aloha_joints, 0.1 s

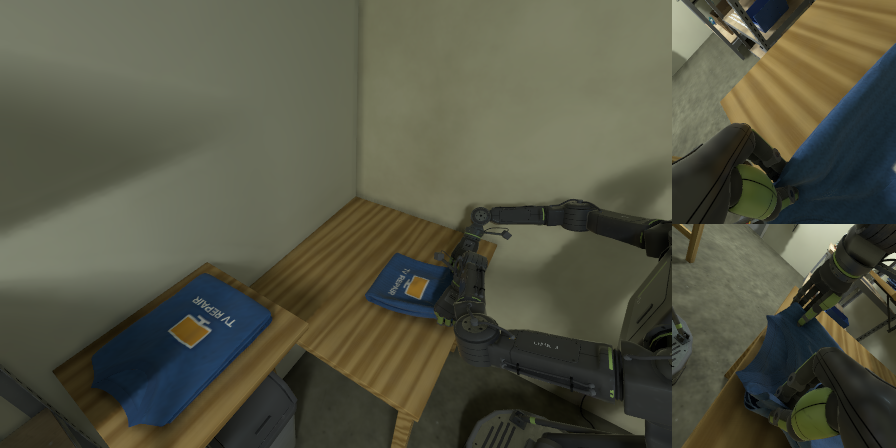R joints 63 37 -75 65 114 -68 -84, 513 -161 861, 0 9 -100, -15 99 9, 1, tips 15 36 126, 21 52 126, 4 53 126, -13 48 122, -28 49 109. L joints 67 10 -88 79 56 -106 155, 480 54 855, 2 -20 -98, -6 -98 19, 2, tips 14 -35 125, 22 -52 126, 4 -52 126, -13 -47 122, -28 -49 110. Torso joints 471. Base. Camera 276 760 1745, 55 -58 -60, -74 -68 -2
[1.178, 0.182, -1.541, 1.378, 0.985, -1.855, 2.711, 0.02, 0.014, -0.035, 0.125, 0.022, -0.052, 0.126, 0.004, -0.052, 0.126, -0.013, -0.047, 0.122, -0.028, -0.049, 0.110, 1.093, 0.643, -1.316, 1.142, 1.985, -1.195, -1.460, 0.01, 0.015, 0.036, 0.126, 0.021, 0.052, 0.126, 0.004, 0.053, 0.126, -0.013, 0.048, 0.122, -0.028, 0.049, 0.109, 0.471, 0.000, 0.000, 0.000]

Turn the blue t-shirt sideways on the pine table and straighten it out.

[1.201, 0.189, -1.520, 1.399, 1.002, -1.889, 2.708, 0.00, 0.019, -0.068, 0.110, 0.019, -0.032, 0.117, 0.005, -0.042, 0.121, -0.013, -0.047, 0.122, -0.028, -0.049, 0.110, 1.110, 0.651, -1.309, 1.157, 1.984, -1.209, -1.439, 0.00, 0.018, 0.071, 0.109, 0.019, 0.032, 0.117, 0.005, 0.044, 0.121, -0.012, 0.048, 0.122, -0.028, 0.050, 0.109, 0.471, 0.000, 0.000, 0.000]
